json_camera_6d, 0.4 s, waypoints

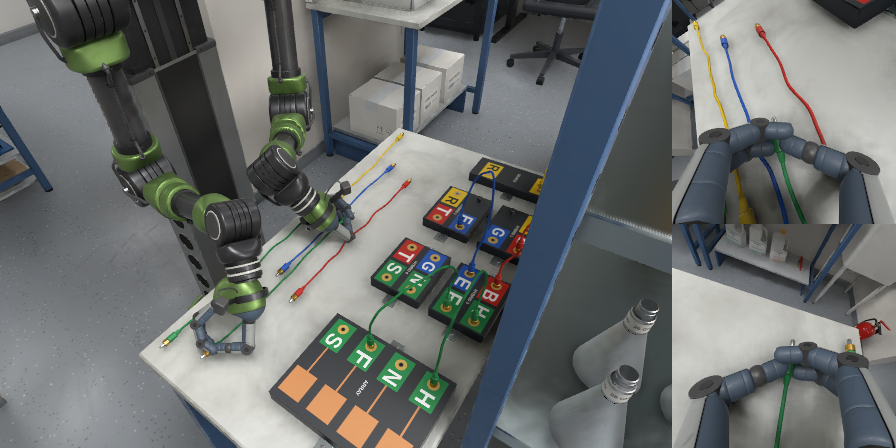R -215 225 779, -46 88 11, -88 -47 8, 0, tips 0 -4 125, 12 0 126, -12 14 130. L 31 -8 1003, 55 15 82, 39 82 -42, 0, tips 0 4 124, 12 0 126, -12 -14 130. Base. Camera 689, -7 -73 -69
{"right": {"position": [-0.215, 0.225, 0.779], "rotation": [-0.127, 0.061, -0.990, -0.879, -0.470, 0.084], "gripper": 0.000, "thumb": [0.000, -0.004, 0.125], "index": [0.012, 0.000, 0.126], "middle": [-0.012, 0.014, 0.130]}, "left": {"position": [0.031, -0.008, 1.003], "rotation": [0.737, -0.548, -0.396, 0.387, 0.822, -0.417], "gripper": 0.000, "thumb": [0.000, 0.004, 0.124], "index": [0.012, 0.000, 0.126], "middle": [-0.012, -0.014, 0.130]}, "base": [0.000, 0.000, 0.000]}

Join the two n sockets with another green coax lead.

{"right": {"position": [-0.209, 0.205, 0.751], "rotation": [-0.309, 0.080, -0.948, -0.852, -0.465, 0.238], "gripper": 0.000, "thumb": [0.000, 0.006, 0.121], "index": [0.012, -0.005, 0.124], "middle": [-0.012, -0.004, 0.122]}, "left": {"position": [0.032, -0.026, 0.979], "rotation": [0.747, -0.614, -0.254, 0.445, 0.746, -0.496], "gripper": 0.000, "thumb": [0.000, -0.004, 0.120], "index": [0.012, 0.005, 0.123], "middle": [-0.012, 0.002, 0.121]}, "base": [0.000, 0.000, 0.000]}
